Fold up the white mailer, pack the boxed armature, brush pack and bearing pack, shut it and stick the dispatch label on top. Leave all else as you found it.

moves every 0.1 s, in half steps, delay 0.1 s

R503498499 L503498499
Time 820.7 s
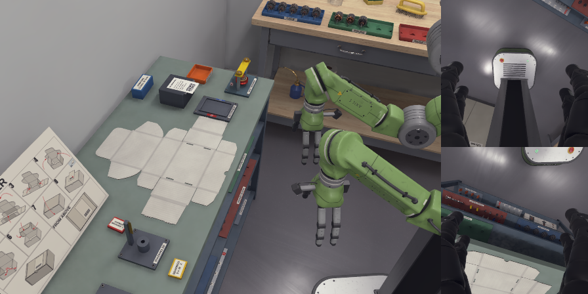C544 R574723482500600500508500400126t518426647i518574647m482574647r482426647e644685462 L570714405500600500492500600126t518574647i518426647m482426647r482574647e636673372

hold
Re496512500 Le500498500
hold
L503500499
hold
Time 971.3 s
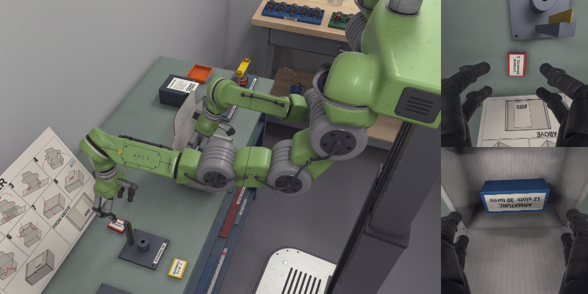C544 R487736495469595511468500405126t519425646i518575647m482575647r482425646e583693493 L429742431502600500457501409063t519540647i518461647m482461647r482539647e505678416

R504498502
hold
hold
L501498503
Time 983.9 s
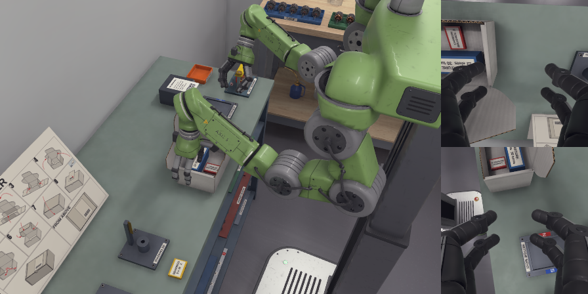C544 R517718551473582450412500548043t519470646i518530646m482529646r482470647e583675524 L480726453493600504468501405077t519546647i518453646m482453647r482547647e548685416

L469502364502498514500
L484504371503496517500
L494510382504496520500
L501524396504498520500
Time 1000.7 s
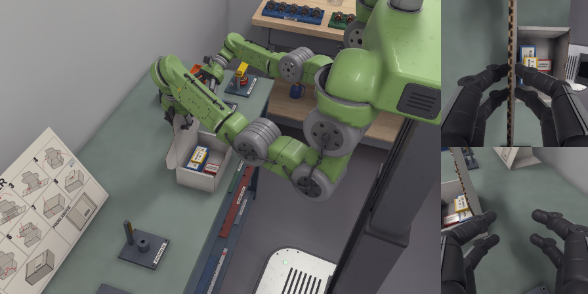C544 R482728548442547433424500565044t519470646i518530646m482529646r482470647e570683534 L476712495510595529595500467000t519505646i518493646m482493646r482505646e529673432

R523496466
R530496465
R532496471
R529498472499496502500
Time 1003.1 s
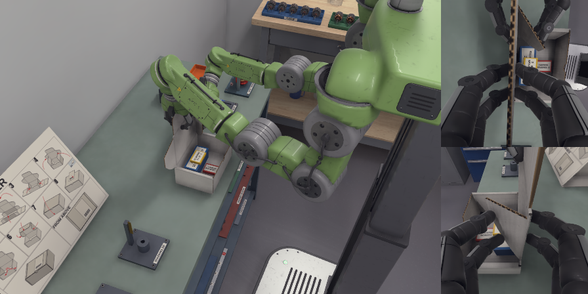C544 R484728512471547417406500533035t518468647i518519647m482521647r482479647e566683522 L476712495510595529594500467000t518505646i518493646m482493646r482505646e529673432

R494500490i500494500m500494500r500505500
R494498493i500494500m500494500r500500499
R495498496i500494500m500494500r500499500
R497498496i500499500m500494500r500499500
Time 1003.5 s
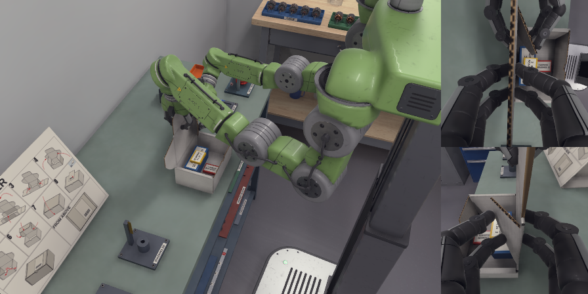C544 R483728511471547417406500533029t518468647i518513647m482514647r482480646e564683522 L476712495510595529595500467000t518505646i518493646m482493646r482505646e529673432

R500498496m500494500
R501502494i500501499m500494500
R502504496t500506499i500490496m500491496r500509497
R504506497t500520494i500473486m500475485r500526489
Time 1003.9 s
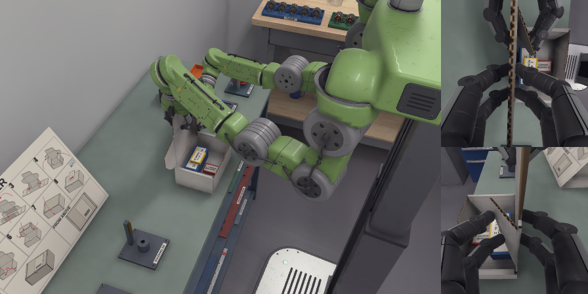C544 R482729511471547417406500533026t518469647i518512646m482510647r482479647e564683522 L476712495510595529595500467000t518505646i518493646m482493646r482505646e529673432

R504508497t500530489i500461475m500462473r500540478
Rt500526488i500463473m500464472r500539476
Rt500516492m500468475
Ri500466475
hold
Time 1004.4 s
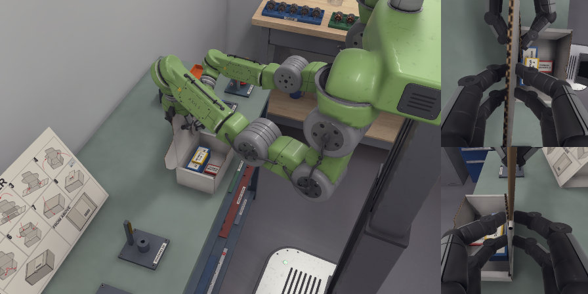C544 R482729511471547417406501533003t518485642i518504643m482502643r482485644e564684522 L476712495510595529594500467000t518505646i518493646m482493646r482505646e529673432

L501498498500500500500
hold
hold
L501498498
L503498499500500500500
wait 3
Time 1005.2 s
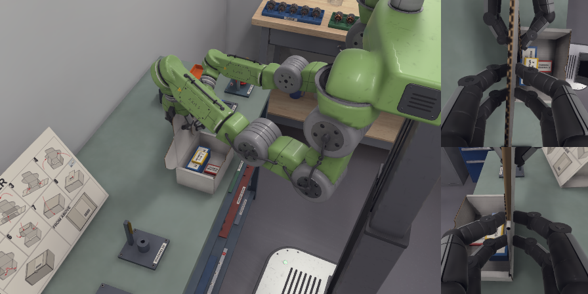C544 R482729511471547417406501533003t518485642i518504643m482502643r482485644e564684522 L476712495511595529594500466000t518505646i518493646m482493646r482505646e529673432

Lt500472481i500540469m500538472r500463473
Lt500486492i500521488m500520489r500481489
Lt500501500i500499500m500499500r500501500
Lt500502500i500498500m500498500r500502500
Lt500502500i500498500m500498500
Lt500501500i500498500m500498500r500501500
Lt500502500i500497500m500497500r500502500
Lt500508500i500492500m500492500r500510500
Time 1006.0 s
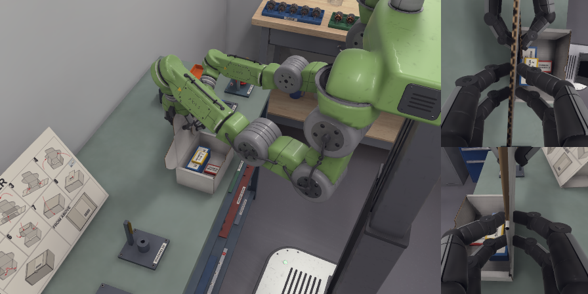C544 R482729511471547417406501533003t518484642i518503643m482502643r482485644e564684522 L476712495511595529594500466003t518509646i518490647m482490646r482509647e529673432

L501500498t500515499i500488500m500488500r500516499
Ri500468477 Lt500512500r500513500
Lt500506500r500507500
Li500497500r500501500
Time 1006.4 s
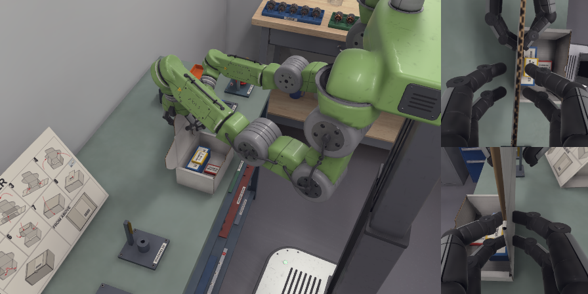C544 R482729511471547417406500533003t518484642i518503643m482502643r482485644e564684522 L476712495511595529594500466028t518523646i518479647m482479646r482523646e529673432

Lt500499500
hold
Lt500501500i500498500m500499500r500501500
L494496484500498500500t500507500i500493500m500493500r500507500
L482492458i500493500
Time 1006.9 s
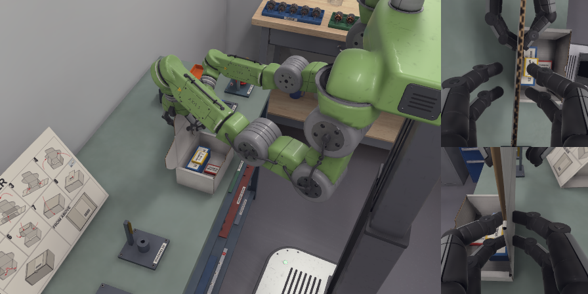C544 R482729511471547416406500533003t518484642i518503643m482502643r482485644e564684522 L476712494511595529594500467033t518525646i518475647m482476646r482524646e529673432

L475492441
L474492433
L474494428502500501500
L472496423504498500500
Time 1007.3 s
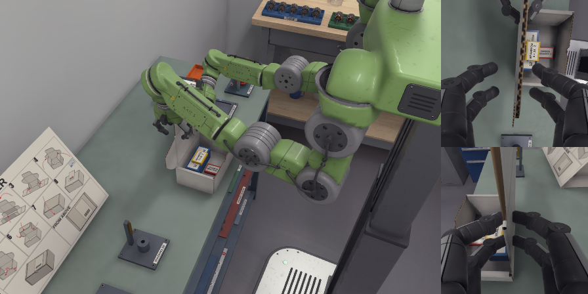C544 R482729511471547417406500533003t518484642i518503643m482502643r482485644e564684522 L471711482510595530594500467043t518530646i518470647m482471646r482530646e529673427

L468498418518492495500
L461500410536488489500
Re499498502 L458502411548484487500e485524438
L455504421551480486500
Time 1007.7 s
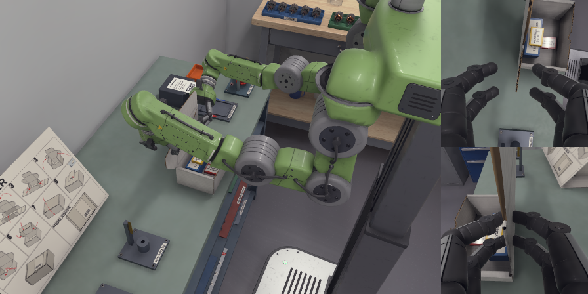C544 R482729511471547417406500533003t518484642i518503643m482502643r482485644e564683522 L462710462512584553597501476043t518530646i518470647m482471646r482530646e527675413

L452526437550478488500
L449556454549474495500
L453574469546470497500
L463574480540470499500
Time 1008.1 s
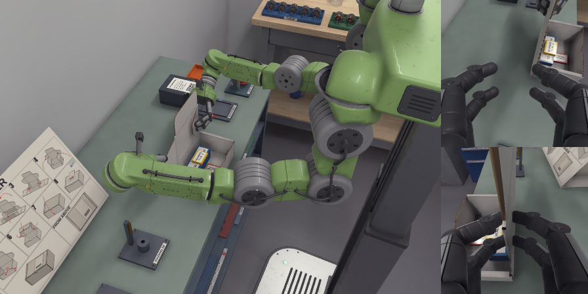C544 R482729511471547417406500533003t518484642i518503643m482502643r482485644e564683522 L451720452504558581600500494043t518530646i518470647m482470646r482530646e525684404

L480554495527478499500
L498532508513488500500
L508516520
L512508530
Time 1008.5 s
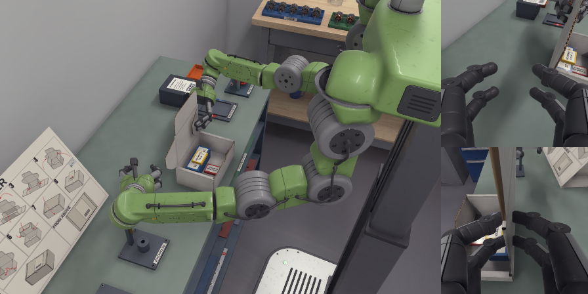C544 R482729511471547417406500533003t518484642i518503643m482502643r482485644e564683522 L448727452496547588600500505043t518530646i518470647m482470646r482530646e527689402

L510502525
hold
hold
hold
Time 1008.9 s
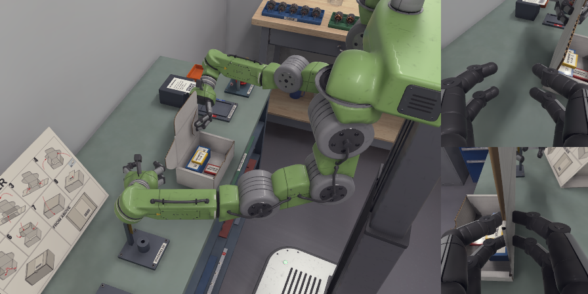C544 R482729511471547417406500533003t518484642i518503643m482502643r482485644e564683522 L449728456496547588600500505043t518530646i518470647m482470646r482530646e529691404

L502500501
L505500503
L521498508
L535496510
L541498506
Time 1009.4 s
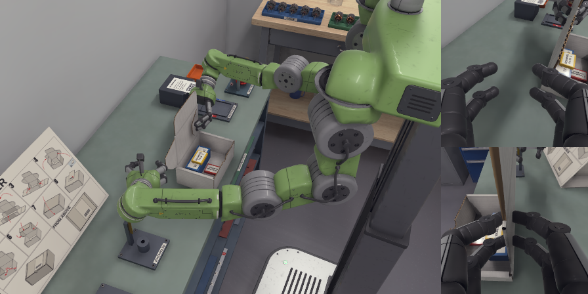C544 R482729511471547417406500533003t518484642i518503643m482502643r482485644e564683522 L452728457496547588600500505043t518530646i518470647m482470646r482530646e531691404

L542498500
L541498502500504500500
L540498508500510500500t500504501i500498500m500498501r500502501
Rt500518491i500470478 L537500515503512499500t500506501m500498500r500502500
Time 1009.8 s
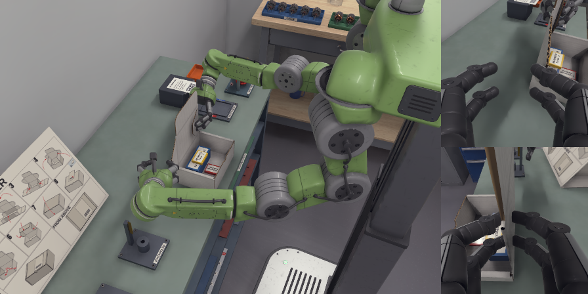C544 R482729511471547417406500533003t518483642i518502643m482502643r482485644e564683522 L462728458498548588600500502042t518528646i518470647m482470646r482530646e540693404

L534500521503514499500t500507501i500497500m500497500r500503500
L530500525500516500500t500507501i500497500m500497500
L527498528500518500500t500506500i500498500r500502500
L526498530500520500500t500506500
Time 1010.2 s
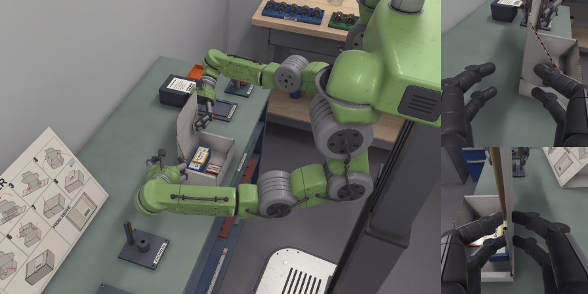C544 R482729511471547416406500533003t518483642i518502643m482502643r482485644e564683522 L467728462506547588600500493050t518533647i518467647m482467647r482533646e541693405

L523500531500520500500
L519498534500518500500
L519498535500518500500
L518498542500516500500t501502501
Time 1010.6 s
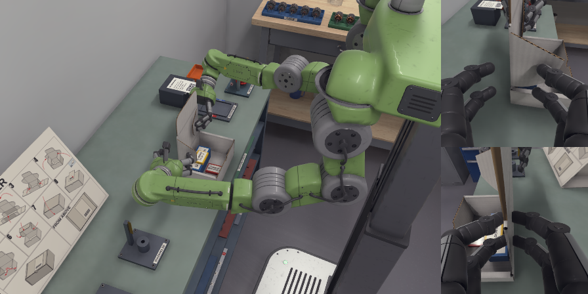C544 R482729511471547416406500533003t518483642i518502643m482502643r482485644e564683522 L472728469519547586598500478053t518536646i518467647m482467647r482533646e537692407

L515500543500514500500t500498501i500504500m500504500r500497500
L510502529500512500500t500496500i500505500m500505500r500495500
L505504518500508500500t500495500i500505500m500505500
L502508519t500494500i500505500m500505500r500495500
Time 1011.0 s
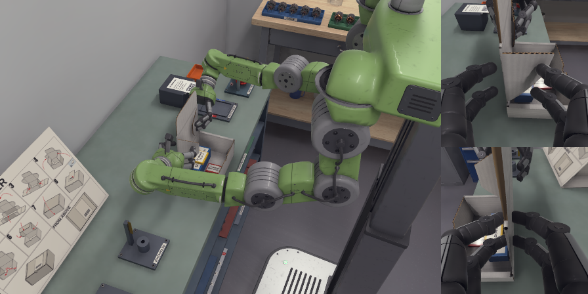C544 R482729511471547416406500533002t518483642i518502643m482502643r482485644e564683522 L475728476528547584595500468048t518534647i518470647m482470647r482530646e533690410

L502510523i500505500m500505500r500495500
L500508522499500502500t500500499i500505500m500505500r500495500
L500510520t500502500i500505500m500505500r500495500
L498512519t500502500i500505500m500505500r500495500
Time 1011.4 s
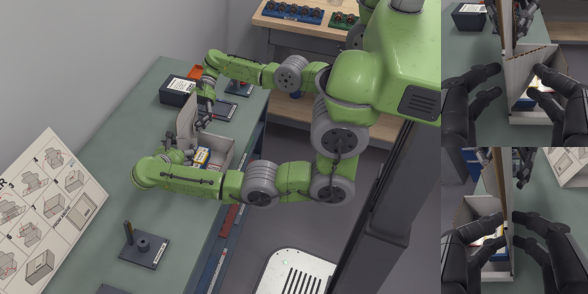C544 R482729511471547417406500533002t518483642i518502643m482502643r482485644e564683522 L475730482529547583594500467039t518532646i518477647m482476647r482524646e531691412

L497510516i500505500m500505500r500495500
L498510514i500505500m500505500r500495500
L499508511i500505500m500505500r500501500
L498506508i500505500m500505500r500501500
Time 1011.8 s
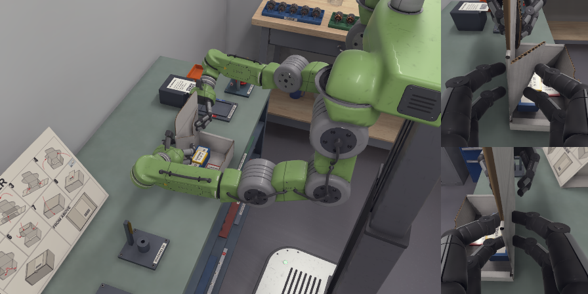C544 R482729511471547417406500533002t518483642i518502643m482502643r482485644e564683522 L474733484529547583594500467035t518533647i518482647m482481647r482520647e530691414

L499504506i500505500m500505500
L500502504i500505500m500505500
Li500505500m500505500
L502502501i500505500m500506500
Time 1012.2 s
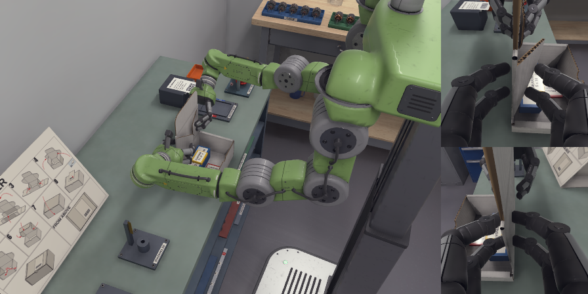C544 R482729511471547417406500533002t518483642i518502643m482502643r482485644e564683522 L474733486529547583594500467029t518533647i518488647m482488647r482522647e529691414

L502504501i500506500m500506500
L502506501i500506500m500506500
L502506501t500498500i500502499m500503499r500497500
L503504499t500485496i500519489m500520489r500479492
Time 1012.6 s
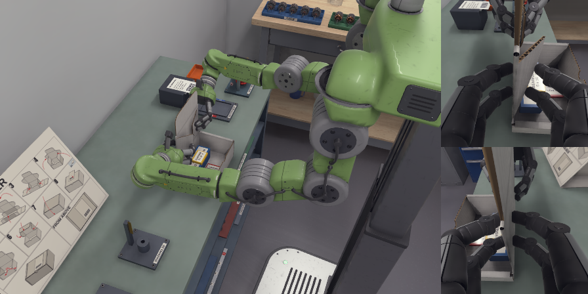C544 R482729511471547417406500533002t518483642i518502643m482502643r482485644e564683522 L474735486529547583594500467024t518532647i518492647m482492648r482523647e529692414

L503502499t500473491i500533477m500534477r500463482
Lt500469487i500539469m500540468r500458474
Rt501519491i499471479 Lt500480491i500534473m500534472r500462476
Lr500463477
R502498501 Lt500482491
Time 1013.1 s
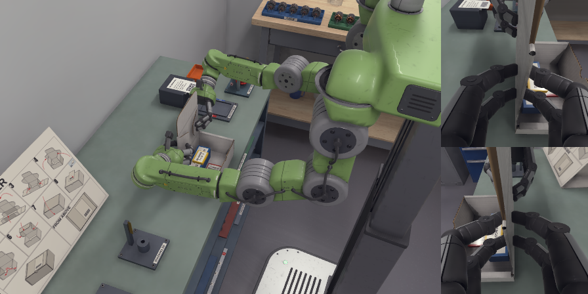C544 R482729511471547416406500533003t519483642i518502643m482502643r482485644e564683522 L474735486529547583595500467003t518518643i518499644m482499644r482515644e529692414

R504494502t500514494i500479486m500476484r499528485
R504492502t500504499i500493497m500492496r500509497
R505490503t500499500i500501500m500500499r500499500
R506490505t500499500m500501500r500499500
R509492509t500501499i500499499m500498499r500501499
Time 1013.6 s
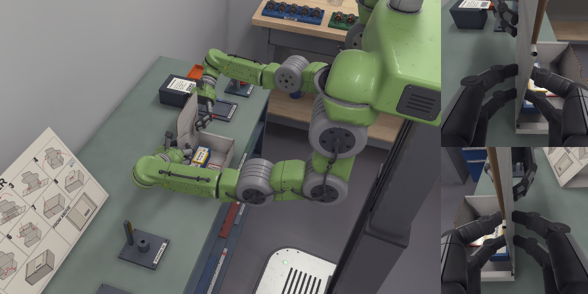C544 R483729511471547417406500533006t518481643i518504644m482504644r482484645e565683522 L474735486529547583594500467003t518518643i518499643m482499644r482515644e530692414

R511494514t500500499i500499499m500499499r500500499
R513496519t500496500i500503499m500502499r500496500
R512498526t500486502i500518501m500517500r500488501
R512498530t500478503i500533501m500531501r500485502
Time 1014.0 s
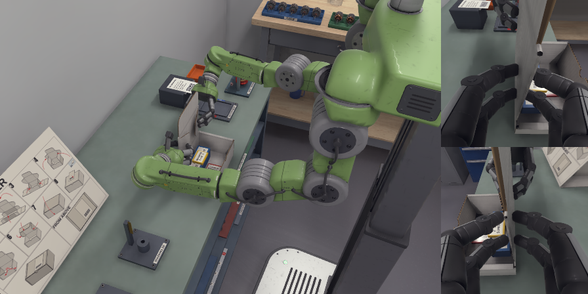C544 R485728515471547417406500533012t518477643i518506643m482507644r482482644e565682524 L474735486529547583594500467003t518519643i518500643m482499644r482515644e530692414

R513496533t500478503i500527502m500527502r500487502
R513496533t500488502i500514502m500515502
R511494532t500501500m500504501
R505488531503500499500t500507500r500498500
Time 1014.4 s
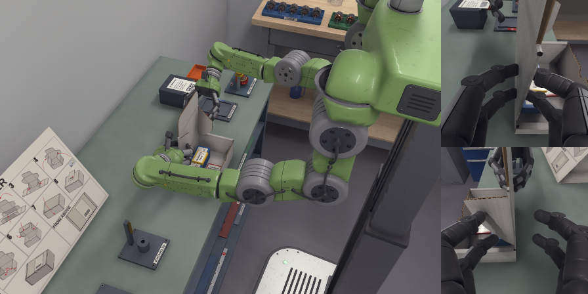C544 R487727522471547417406500533063t518455647i518534646m482534646r482468647e565680528 L474735486529547583594500467003t518519643i518500643m482499644r482515644e530692414

R494476535512500499500t500508500m500499500
R480460537523502498500t500501500
R462442537530504497500t500502500i500502500m500502500r500497500
R451426530536504495500
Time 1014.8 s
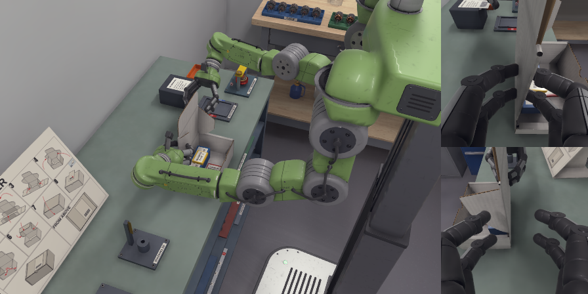C544 R484721531471556423406498534056t518462646i518534647m482534646r482466647e561674531 L474735486529547583594500467003t518519643i518500643m482499644r482515644e530692414

R454428505543506494500
R457432478549506495500t500501500
R462440453549506495500e483490443 Le497498501
R462446440549506495500
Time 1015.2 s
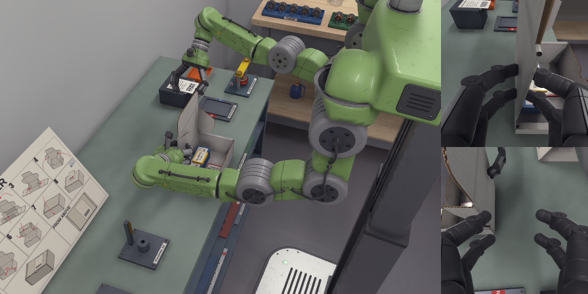C544 R475709532471576442407491536056t518463646i518535647m482536646r482464647e558668526 L474735486529547583594500467003t518519643i518500643m482499644r482515644e530692414

R468460436546506495500
R475468437542506496500
R481478442537506496500
R484484446536504495500
